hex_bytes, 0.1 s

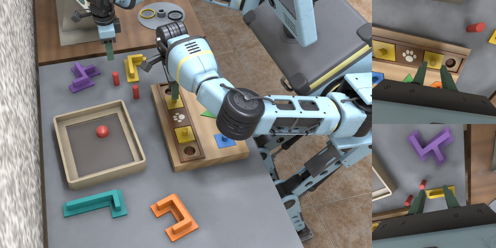R -247 910 1116, 0 100 0, -24 0 97, 44. L -37 937 961, 0 100 1, -24 -1 97, 34. Base. Camera 1022, 0 75 66, 100 0 0

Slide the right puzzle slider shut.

8008008008008008009A7800800800800800800B1B800800800
